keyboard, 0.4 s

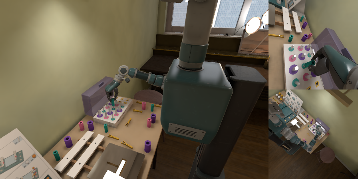R -158 560 844, 0 100 0, -90 0 -44, 8, tips 15 29 124, 15 60 126, 7 45 63, -10 43 56, -22 42 51. Base. Camera 687, 0 49 87, 100 1 0

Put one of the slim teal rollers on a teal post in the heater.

> f25 w1 z2 thumb -1 -11 2 index -1 12 3
